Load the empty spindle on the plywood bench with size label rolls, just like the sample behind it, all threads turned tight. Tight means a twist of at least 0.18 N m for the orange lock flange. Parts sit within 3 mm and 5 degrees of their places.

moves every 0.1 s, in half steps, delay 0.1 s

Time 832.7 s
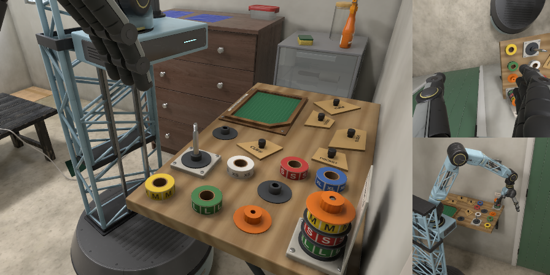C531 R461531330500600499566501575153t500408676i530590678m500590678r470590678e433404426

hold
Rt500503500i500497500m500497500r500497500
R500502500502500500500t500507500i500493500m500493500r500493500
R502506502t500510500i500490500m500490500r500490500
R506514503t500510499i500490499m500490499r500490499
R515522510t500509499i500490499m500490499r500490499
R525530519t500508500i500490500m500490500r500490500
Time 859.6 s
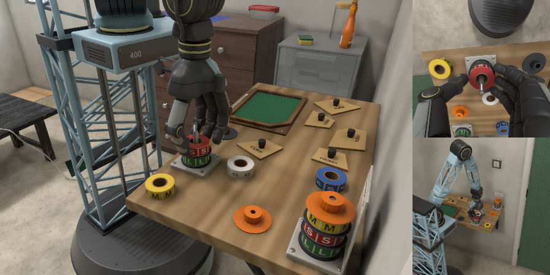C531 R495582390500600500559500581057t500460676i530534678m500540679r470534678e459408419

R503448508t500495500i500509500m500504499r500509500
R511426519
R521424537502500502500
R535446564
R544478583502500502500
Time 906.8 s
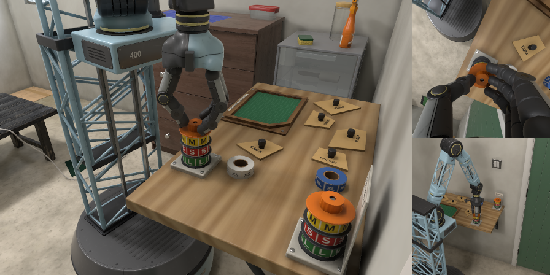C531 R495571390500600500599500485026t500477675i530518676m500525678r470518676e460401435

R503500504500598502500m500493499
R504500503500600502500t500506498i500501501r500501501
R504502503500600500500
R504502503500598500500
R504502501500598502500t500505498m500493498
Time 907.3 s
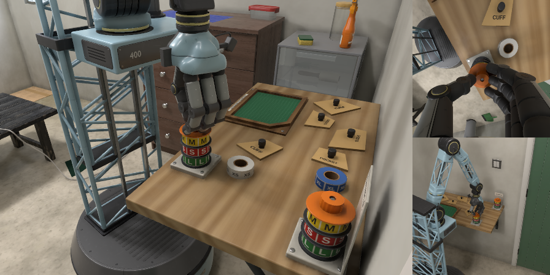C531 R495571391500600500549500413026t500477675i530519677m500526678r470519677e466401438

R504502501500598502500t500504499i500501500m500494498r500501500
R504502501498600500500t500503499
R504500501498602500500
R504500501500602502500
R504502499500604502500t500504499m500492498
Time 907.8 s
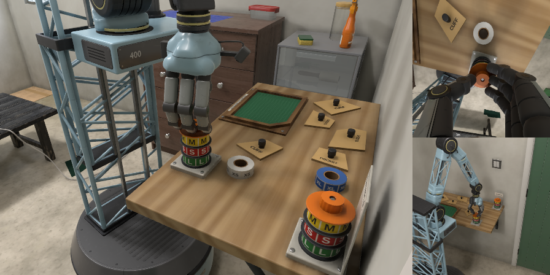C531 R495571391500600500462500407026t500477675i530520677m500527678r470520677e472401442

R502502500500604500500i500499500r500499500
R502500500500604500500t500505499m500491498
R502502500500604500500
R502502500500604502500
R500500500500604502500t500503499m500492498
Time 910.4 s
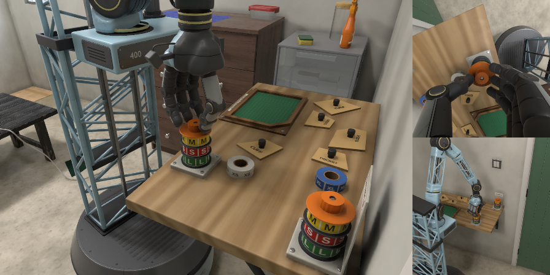C531 R495571390499600500431500572037t500471676i530526677m500531679r470525677e489404452

R500500502500394498500i500502500m500498499
R500500500500396498500
R500498502500396500500
R498500500500398500500
R498500500502398500500
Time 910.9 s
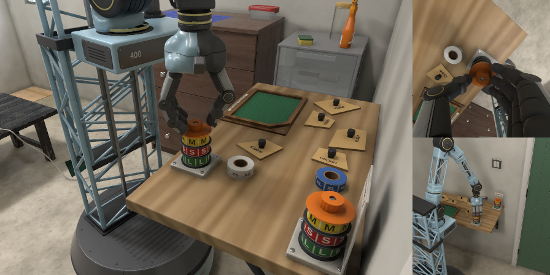C531 R496571391500600500401500486038t500468676i530529678m500530678r470529678e480402447

R498500500502398500500
R500500500502398500500
R500500502500398498500
R498500502502398498500
R498500500502398500500
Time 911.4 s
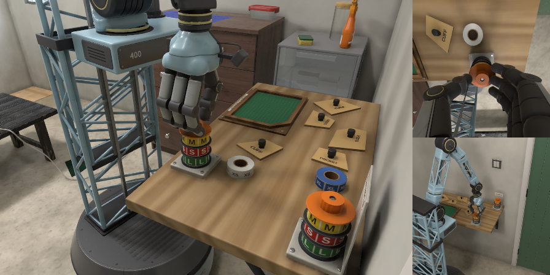C531 R496571391500600500452500412038t500468676i530529678m500529678r470529678e473401443

R500500500500398500500
R500500500500398498500
R498498500502398498500
R498498498502398500500
R500500498500398500500
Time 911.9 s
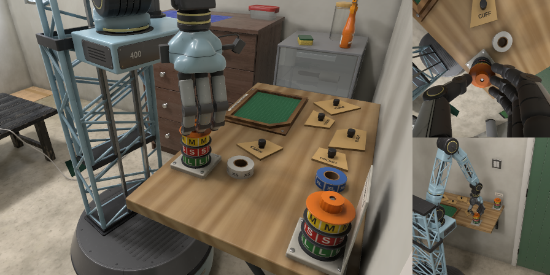C531 R495571391500600500542500409038t500468676i530529678m500529678r470529678e467401440

R500500500500398500500
R498500500502398500500
R498500498502398500500
R500500498502398498500
R500500500500398498500
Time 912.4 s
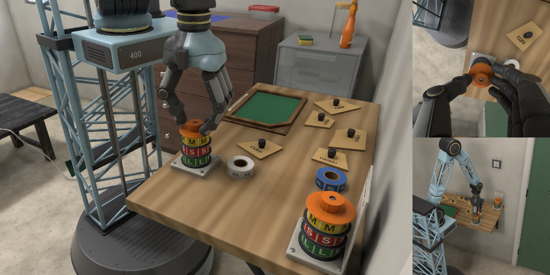C531 R495571391500600500598500479038t500468676i530529678m500529678r470529678e461401436

R500500500500398500500
R500500500500398500500
R500500498502398500500e469504478
R500500498502398500500
R500500498502398498500
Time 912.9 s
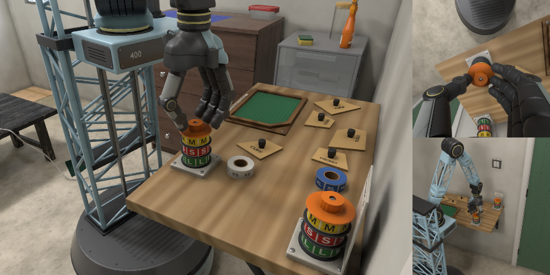C531 R495570391500600500576500565038t500468676i530529678m500530678r470529678e455402432

R502500500500398498500
R500500500500396498500
R500500500500394500500
R500500500502394500500
R502500500500394500500
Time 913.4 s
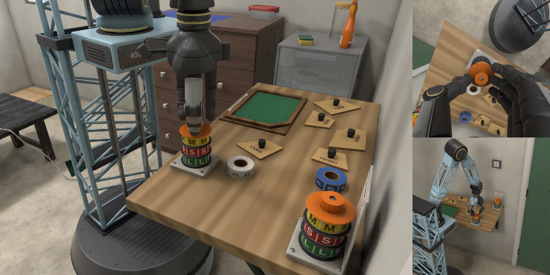C531 R495570390500600500492500600038t500468676i530529678m500529678r470529678e447403427

R502500500500394498500
R500502502502404498500
R500500500502420500500
R500500500500450500500
hold
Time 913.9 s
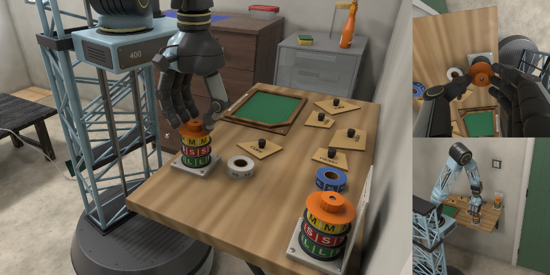C531 R495571390500600500418500557038t500468676i530529678m500529678r470529678e438406420

hold
hold
R500502500500496500500t500502500i500499500m500499500r500498500e491504491
R500502500500494500500t500506500i500495500m500496500r500495500e486508486
R500504500500494500500r500495500e484510484
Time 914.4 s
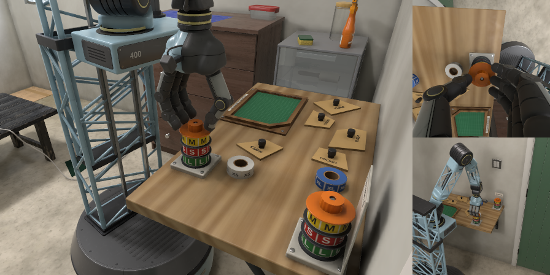C531 R496571390500600500413500549038t500468676i530529678m500529678r470529678e436407419

R502504500t500506500i500495500m500496500r500495500e486510486
R502502500t500505500i500495500m500496500r500496500e488508487
R500502498500504500500t500502499i500499500m500499500r500499500e488506489
R500502498500516500500t500504498i500499499m500498499r500499499e488506489
R500500500500532500500t500507497i500499499m500496499r500498499e491504493
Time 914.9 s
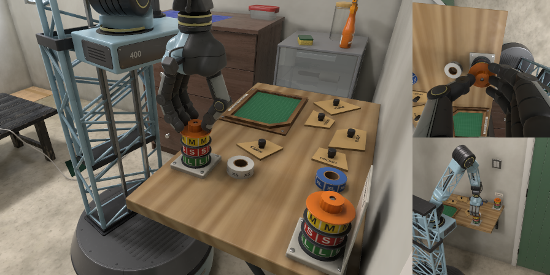C531 R496571390500600500412500547028t500475676i530523678m500526678r470523678e433409416

R500500500500562500500t500508497i500497499m500495499r500497499
R500500500500592500500r500497499
R500500500498608500500t500509497i500497499m500494498r500497499
R498500500498610500500m500493498r500497499
R498500502500608500500t500508498
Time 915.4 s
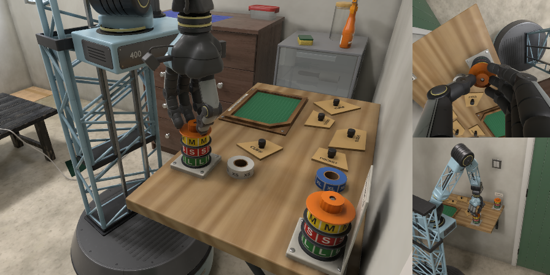C531 R496572390500600500456500590026t500477675i530520677m500526678r470520677e438407419

R498500502500606500500i500499500
R498500502500606502500
R499500504500604502500
R499500504500604502500
R499500504498604500500
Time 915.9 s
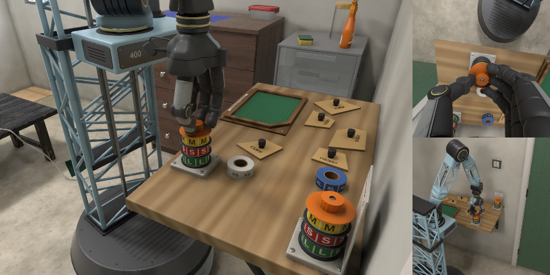C531 R495572390500600500556500583026t500477675i530519676m500526678r470518676e449403427

R501500504498606500500t500508498
R501500504500606500500t500507498m500494499
R501500504500604502500r500500501
R501500506500604502500
R503500506500604500500t500506498i500501501r500501501
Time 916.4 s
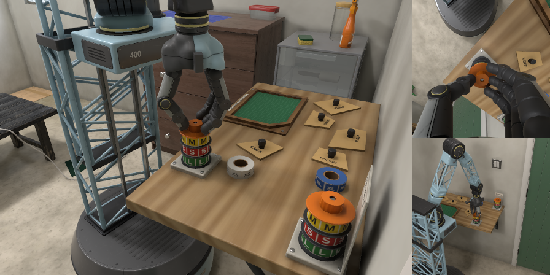C531 R495572390500600500599500512026t500477676i530519676m500526678r470518676e455402431

R503500504500602500500r500501500
R503500504500600502500t500505498m500495499
R504502503500600502500i500501500r500501500
R504502503500600500500t500504499
R504500503500600500500
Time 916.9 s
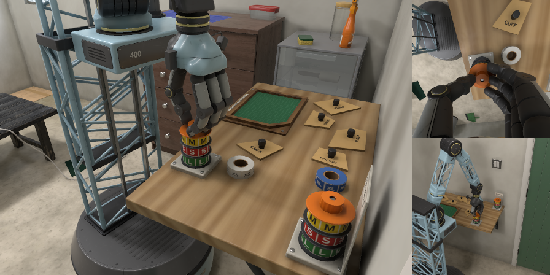C531 R495572391500600500570500428026t500477676i530520677m500526678r470519677e462401435

R504500501500600502500t500505499
R504500501500600502500
R504500501498600500500
R504500501498600500500e520502511
R504502499500600502500i500499500m500494498
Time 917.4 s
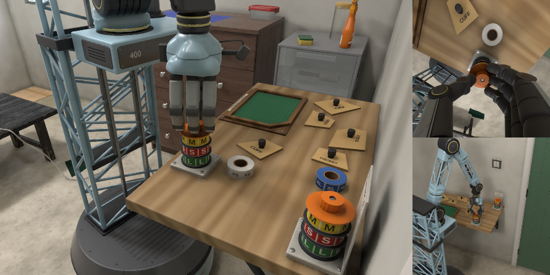C531 R495572391500600500486500401026t500477676i530521677m500526678r470519677e468401439

R502502500500600502500t500504499m500494498
R500502500500602500500t500503499
R500500500498604500500m500493498
R500500500500606502500m500494499
R502500500500598502500t500502499i500501500
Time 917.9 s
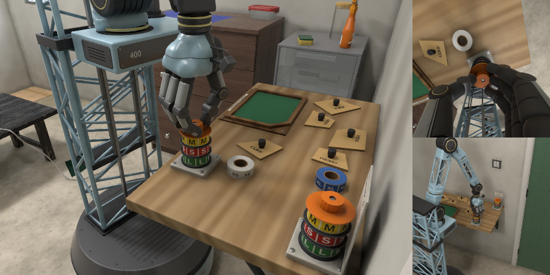C531 R496572391500600500413500450027t500477676i530520677m500527678r470519677e474402442

R500500500500580500500
R500500498498556500500t500503499m500492498
R500500498500528500500
hold
hold
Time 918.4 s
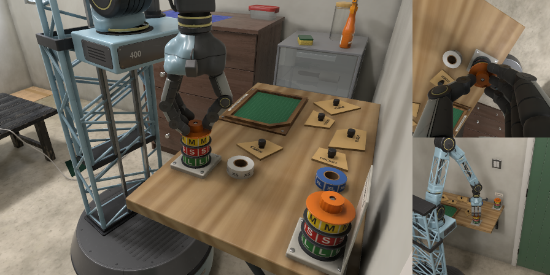C531 R496572390500600500401500510026t500477676i530521677m500526678r470519677e479402445

Rt500505499i500498500m500492498r500499500
R502500500498502500500t500512496i500495499m500489497r500496499
R500500500500504500500t500518493i500491498m500485496r500492498
R500500500500506500500t500518492i500492497m500484495r500492497
R500500498500506500500t500518493i500494498m500483495r500494498
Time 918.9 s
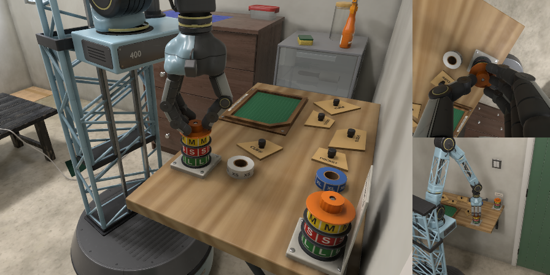C531 R496572390500600500401500511024t500479675i530516676m500527678r470516676e480402445

R498500500500510500500m500482494
R498500498500524500500
R498500498500540500500m500481494r500499500
R498500498500552500500
R496500499500558500500
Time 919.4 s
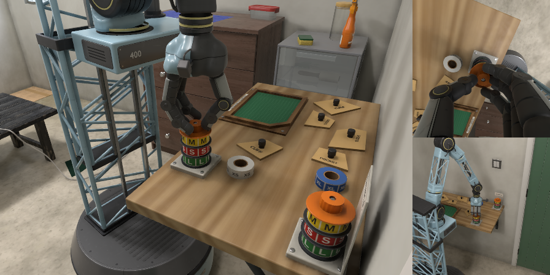C531 R496572390500600500404500528024t500480675i530511674m500527679r470510674e481403446

R496500501500554500500
R496500501500548500500t500515494
R496500501500538500500
R496500501500528500500
R496500501500516500500
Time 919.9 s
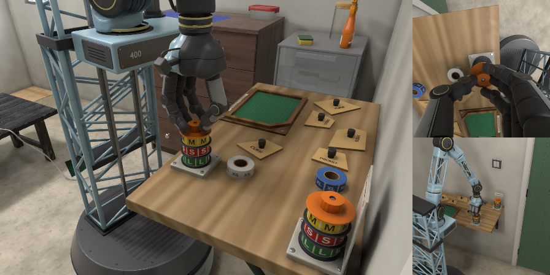C531 R496572390500600500424500565024t500480675i530510674m500527679r470509674e485404448

R496500501500508500500
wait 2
R496498501t500507497m500491497
Rt500501500m500499500
R496496501t500499500i500501500m500501500r500501500
hold
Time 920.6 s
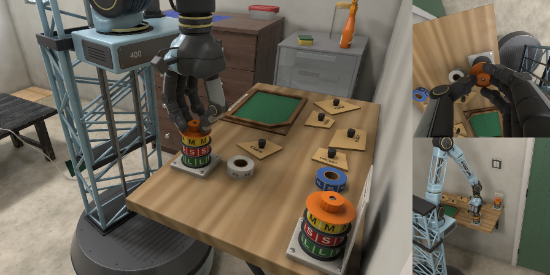C531 R496572390500600500428500569026t500479675i530510674m500528679r470509674e486404449

R498496500t500500499i500502500m500501500r500502500
R498494500t500500499i500502500r500502500
R498492500t500496500i500506501m500504500r500506501
R500488500t500491499i500514502m500507499r500515502
R502474500500494500500t500487500i500518503m500510499r500519503
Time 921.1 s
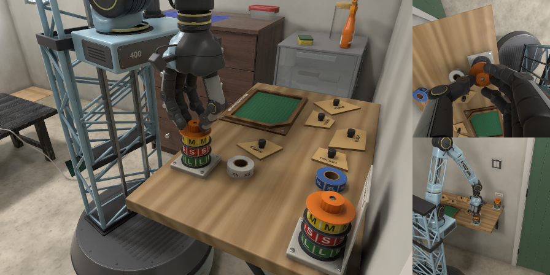C531 R495571390500600500429500570031t500476676i530513675m500530679r470512675e485403450

R502458498500486500500t500487500i500518502m500511499r500519502
R501446496500476500500t500488501i500516502m500511500r500517502
R505444491500468500500t500491500i500511501m500507500
R508444487500464500500m500503500
R512444484500464500500t500497500i500503500m500499500r500503500
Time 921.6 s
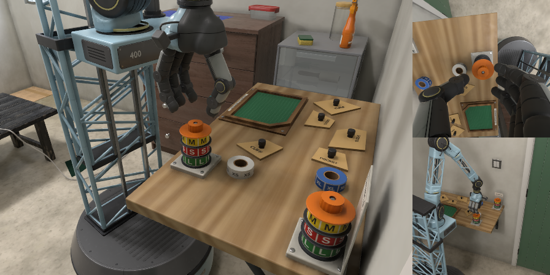C531 R496560389500600500419500558061t500460676i530537678m500544678r470537678e476399456

R512448482500466500500m500498500
R512454482500470500500i500501500m500497500
R509470489500480502500m500497500
R505484493500490500500m500497500
hold
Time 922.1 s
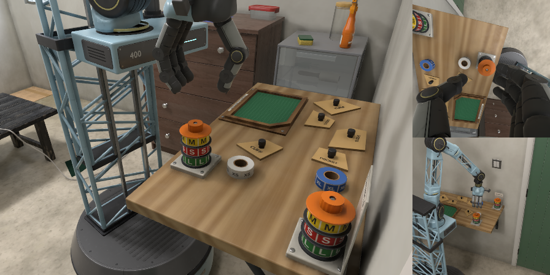C531 R499547385500600500406500534062t500457676i530540678m500542678r470540678e467396460

hold
R498500500
hold
hold
hold
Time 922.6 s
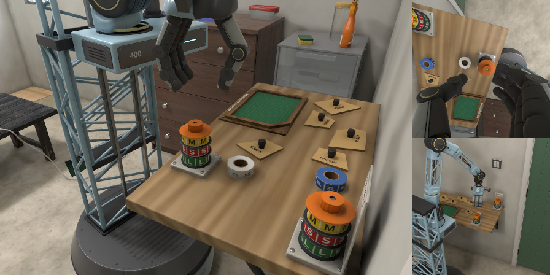C531 R499547385500600500405500532060t500457676i530540678m500541678r470540678e467396460

hold
hold
hold
hold
hold
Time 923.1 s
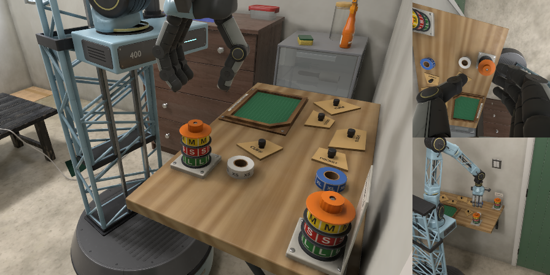C531 R499547385500600500405500532060t500457676i530540678m500541678r470540678e467396460

hold
hold
hold
hold
hold
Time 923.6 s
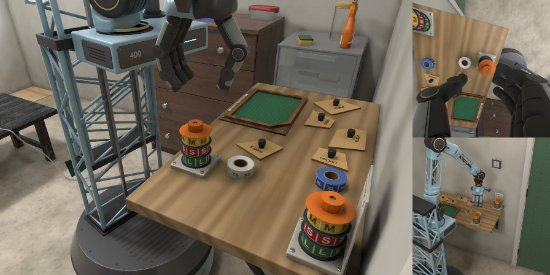C531 R499547385500600500405500532060t500457676i530540678m500541678r470540678e467396460

done
